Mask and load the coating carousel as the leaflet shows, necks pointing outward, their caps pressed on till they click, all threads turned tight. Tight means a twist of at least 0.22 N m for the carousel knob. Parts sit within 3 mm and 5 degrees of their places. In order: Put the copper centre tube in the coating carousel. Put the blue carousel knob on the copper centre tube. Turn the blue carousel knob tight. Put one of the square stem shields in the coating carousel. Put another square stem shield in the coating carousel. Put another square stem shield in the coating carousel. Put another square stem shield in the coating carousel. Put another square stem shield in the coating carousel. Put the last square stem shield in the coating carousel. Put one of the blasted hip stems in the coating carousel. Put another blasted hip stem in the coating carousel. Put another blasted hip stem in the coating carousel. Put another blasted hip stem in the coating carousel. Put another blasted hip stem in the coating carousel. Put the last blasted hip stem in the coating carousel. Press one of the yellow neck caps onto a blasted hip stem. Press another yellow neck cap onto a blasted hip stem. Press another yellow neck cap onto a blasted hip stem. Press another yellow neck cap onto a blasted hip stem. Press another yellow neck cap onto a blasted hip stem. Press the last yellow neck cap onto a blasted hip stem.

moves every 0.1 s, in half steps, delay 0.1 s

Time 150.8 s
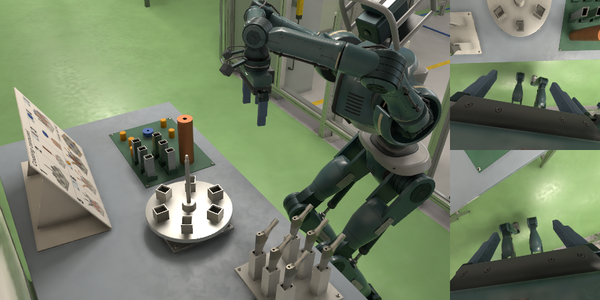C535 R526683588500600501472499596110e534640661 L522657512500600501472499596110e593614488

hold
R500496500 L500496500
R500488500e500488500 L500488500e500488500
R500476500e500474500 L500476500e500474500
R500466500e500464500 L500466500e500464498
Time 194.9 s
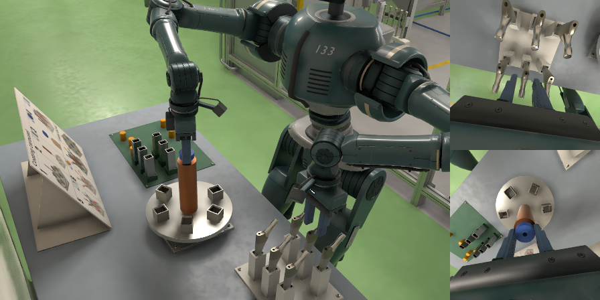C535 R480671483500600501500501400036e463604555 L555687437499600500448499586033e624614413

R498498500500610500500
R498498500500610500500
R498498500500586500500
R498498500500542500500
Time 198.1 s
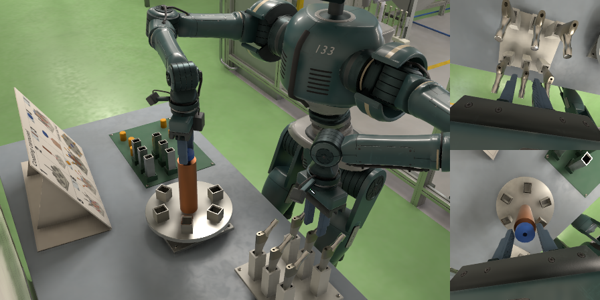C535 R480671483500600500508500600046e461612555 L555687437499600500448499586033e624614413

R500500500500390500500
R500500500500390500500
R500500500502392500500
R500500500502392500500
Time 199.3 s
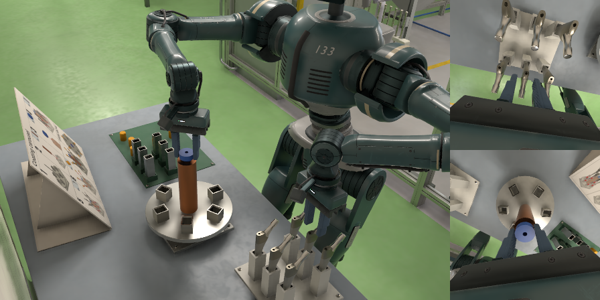C535 R480671483500600501402500521037e460615555 L555687437499600500448499586033e624614413

R498500500500508500490
R498500500500546500490e500492502
R498500500500588500500
R498500500500606500500
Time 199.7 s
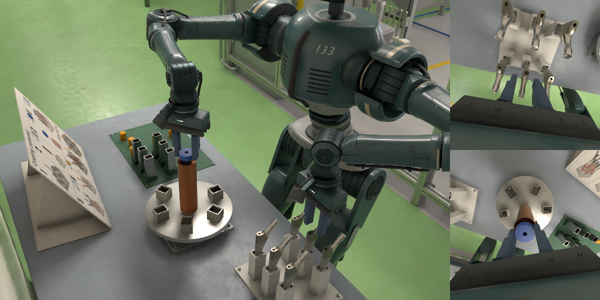C535 R480671483500600500410500544036e460614555 L555687437499600500448499586033e624614413

R498500500500610500500
R498500500500610500500
R498500500500612500500e502486500
R498500500500612500500
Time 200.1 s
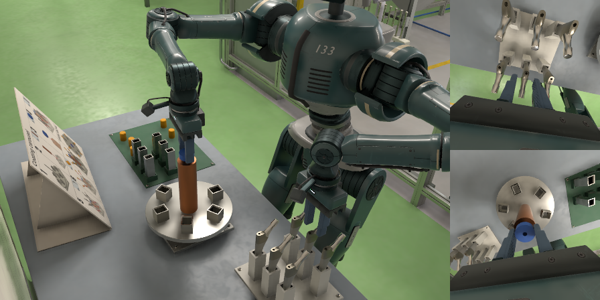C535 R480671483500600500471500596036e460614555 L555687437499600500448499586033e624614413

R498500500500612500500
R498500500500610500500
R498498500500612500500
R498498500500610500500
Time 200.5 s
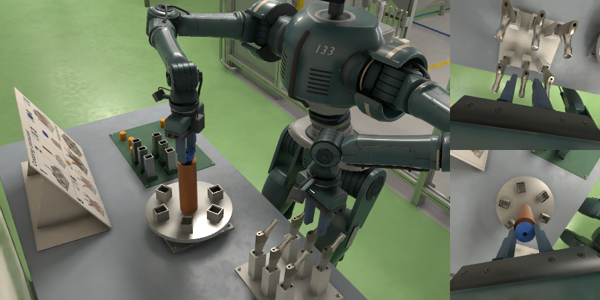C535 R480671483500600500552500586036e461611555 L555687437499600500448499586033e624614413

R498498500500612500500
R498498500500610500500e502484502
R498498500500612500500
R498498500500612500500
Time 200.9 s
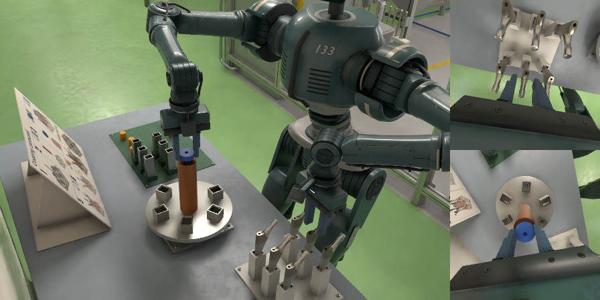C535 R480671483500600500598500519036e461609555 L555687437499600500448499586033e624614413

R498498500500610500500
R498498500500610500500
R498498500500610500500e504484500
R498498500500610500500
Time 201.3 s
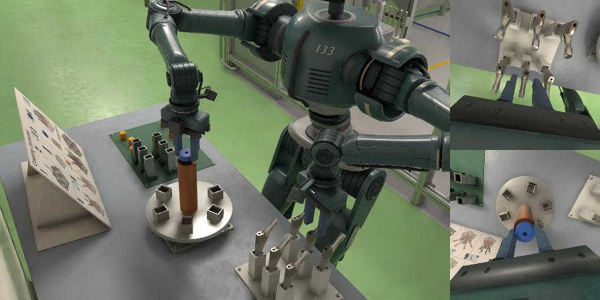C535 R480671483500600501580501440036e462607555 L555687437499600500448499586033e624614413

R498498500500610500500
R498498500500612500500
R498498500500612500500
R498498500500610500500
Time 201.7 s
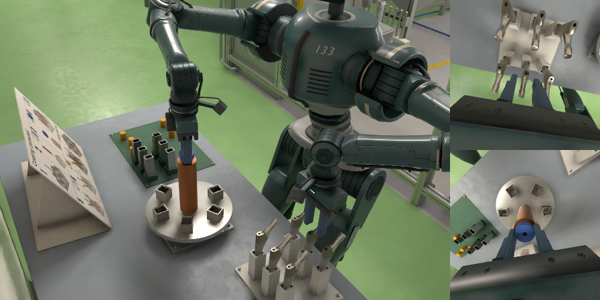C535 R480671483500600501509501400036e462605555 L555687437499600500448499586033e624614413

R498498500500610500500e506478500
R498498500500610500500
R498498500500602500500
R498498500500564500500
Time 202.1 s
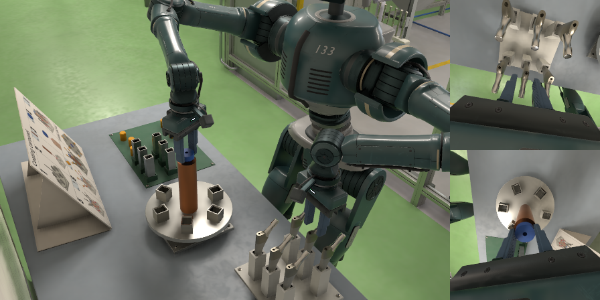C535 R480672483500600501434501425036e463601554 L555687437499600500448499586033e624614413

R498498500500524500500
hold
hold
R498496500500500500510
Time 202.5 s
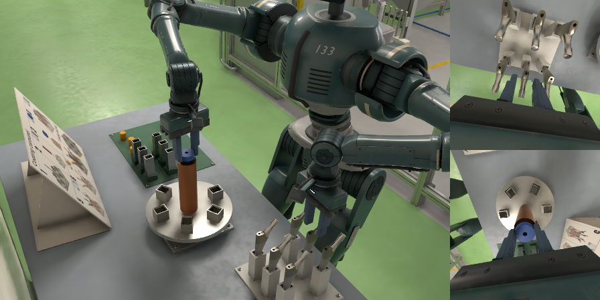C535 R480672483500600501420501439036e464600554 L555687437499600500448499586033e624614413

hold
hold
hold
R502500500500492500500
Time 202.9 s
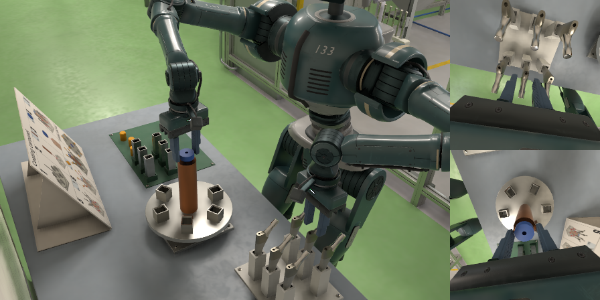C535 R480671483500600501420501440046e464600554 L555687437499600500448499586033e624614413

R500502500500454500500
R500502500500412500500
R500500500500394500500
R500500500500390500500
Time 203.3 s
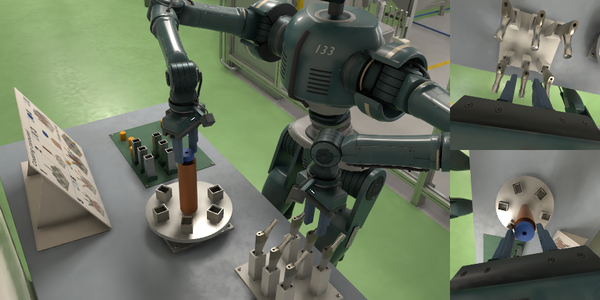C535 R480671483500600501455501411046e463601554 L555687437499600500448499586033e624614413

R500500500500390500500
R502500500500392500500e498508500
R500500500500392500500
R500500500500390500500
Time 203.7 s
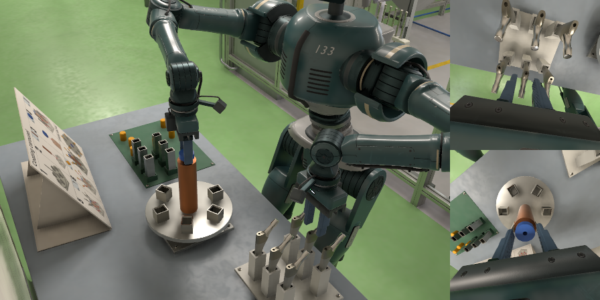C535 R480671483500600501535501406046e462604555 L555687437499600500448499586033e624614413

R500500500500390500500
R500502500500390500500
R500500500500390500500
R500500500500392500500e498506502
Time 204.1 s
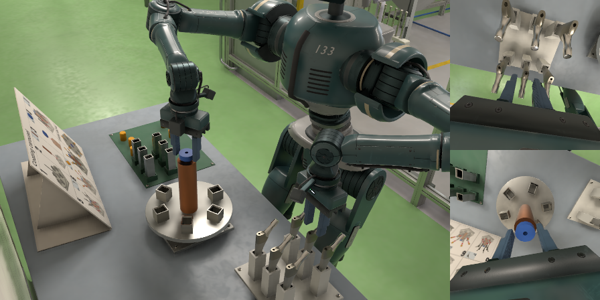C535 R480671483500600501593501463046e462607555 L555687437499600500448499586033e624614413

R500500500500390500500
R500500500500390500500
R500500500500390500500
R500500500500390500500
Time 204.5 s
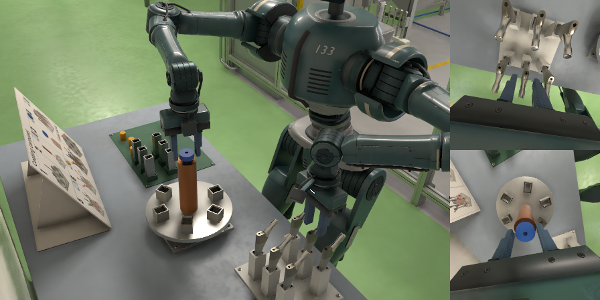C535 R480671483499600501590500544046e461609555 L555687437499600500448499586033e624614413

R500500500500392500500
R500500500500390500500e500502500
R500500500500390500500
R500500500500390500500
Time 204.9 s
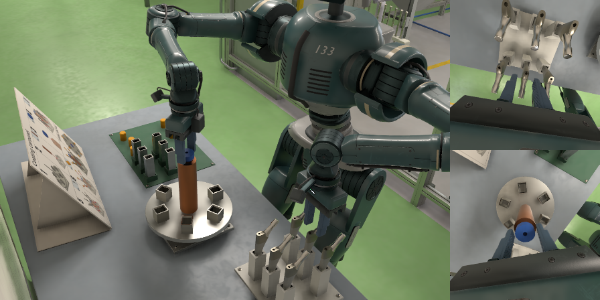C535 R480671483499600500528500596046e461611555 L555687437499600500448499586033e624614413

R500500500502392500500
R500502500502392500500
R500500500500390500500
R500500500500390500500e498504504
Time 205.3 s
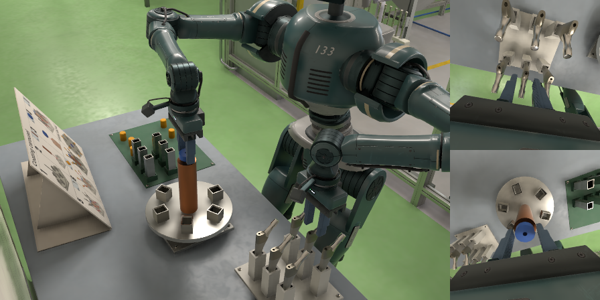C535 R480671483500600501448499586046e461613555 L555687437499600500448499586033e624614413

R500500500500390500500
R500500500500398500500
R500500500500436500500
R500500500
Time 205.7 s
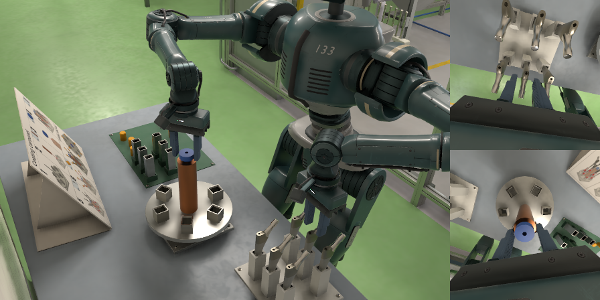C535 R480671483500600500403500525046e460615555 L555687437499600500448499586033e624614413

hold
R500500500500500500460
R500500500500500500460
R500500500500500500460
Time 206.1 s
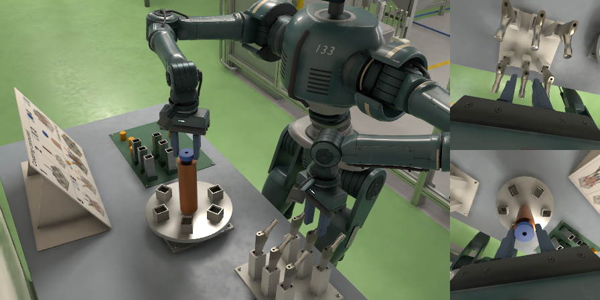C535 R480671483500600500402500521037e460615555 L555687437499600500448499586033e624614413

hold
R498500500500508500500
R498500500500542500500
R498500500500578500500
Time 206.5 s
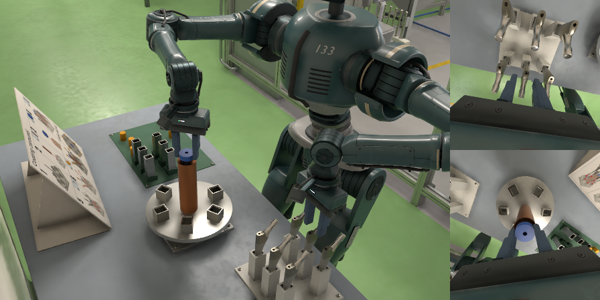C535 R480671483500600500404500528036e460615555 L555687437499600500448499586033e624614413

R498500500500596500500e502488498
R498500500500600500500
R498500500500598500500
R498500500500600500500
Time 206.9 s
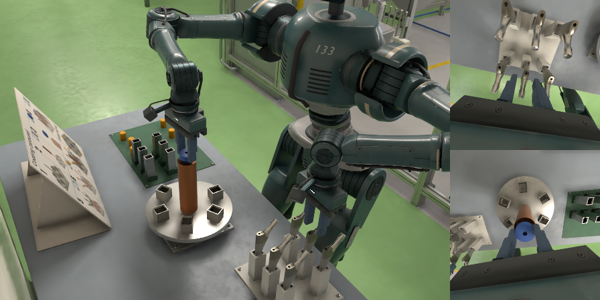C535 R480671483500600500445500583036e460613555 L555687437499600500448499586033e624614413

R498500500500600500500
R498500500500598500500
R498500500500598500500
R498500500500598500500e502486500
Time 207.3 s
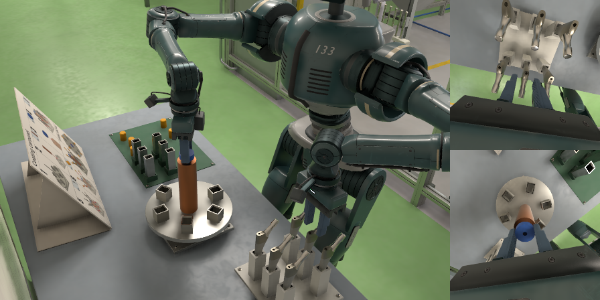C535 R480671483500600501516500599036e461613555 L555687437499600500448499586033e624614413

R498500500500598500500
R498500500500598500500
R498500500500598500500
R498498500500598500500
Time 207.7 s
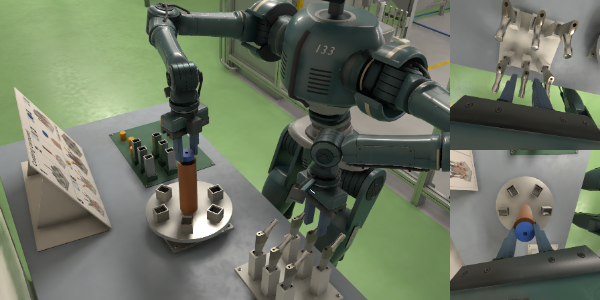C535 R480671483500600501579500562036e461610555 L555687437499600500448499586033e624614413

R498498500500600500500
R498498500500598500500
R498498500500598500500e504484498
R498498500500596500500
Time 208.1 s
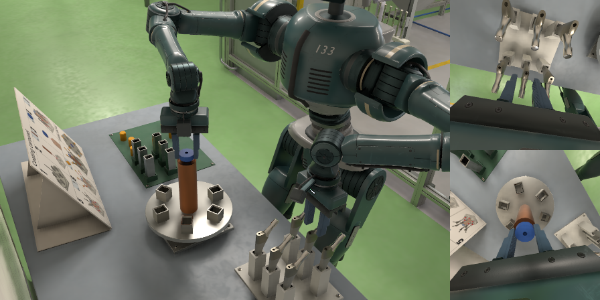C535 R480671483500600501600500492036e461609555 L555687437499600500448499586033e624614413

R498498500500588500500
R498498500500578500500
R498498500500564500500
R498498500500552500500
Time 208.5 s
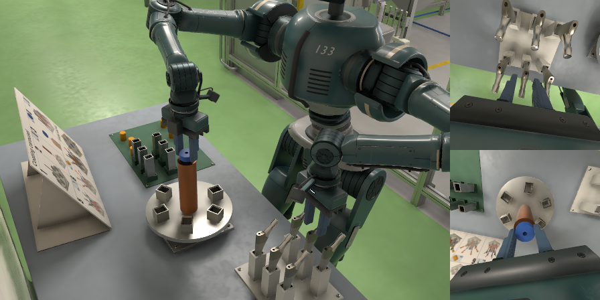C535 R480671483500600501576500435036e462607555 L555687437499600500448499586033e624614413

R498498500500532500500
hold
hold
R498498500500502500512
